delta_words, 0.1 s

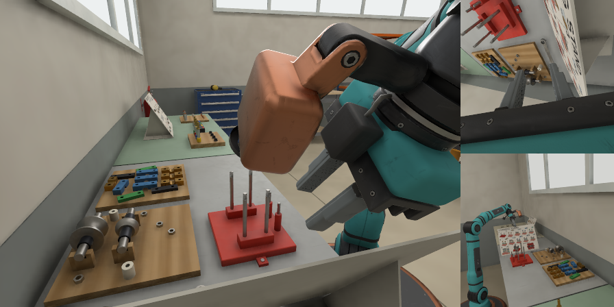R 91 139 227, -36 83 43, 2 47 -88, 38. Base. Camera 1282, 0 34 94, 100 1 0

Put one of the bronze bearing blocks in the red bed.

R left 23 down 17 away 60 tipnear 2 cw 17 tipright 4 B500500500
